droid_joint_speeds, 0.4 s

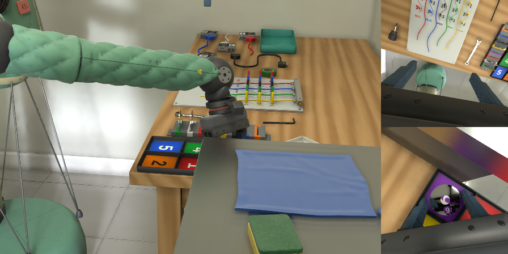R joints 92 66 -105 96 68 -74 85, 820 -570 20, 22 -26 -94, -76 -65 0, 69. L joints 102 21 -85 96 102 -98 76, 741 -75 318, 0 0 -100, 0 -100 0, 110. Torso joints 593. Camera 789 -1730 606, -5 92 -39, 100 6 1

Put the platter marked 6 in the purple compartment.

[0.04, 0.02, 0.03, 0.02, 0.02, -0.06, -0.02, 0.28, 0.00, 0.00, 0.00, 0.00, 0.00, 0.00, 0.00, 0.00, 0.000]
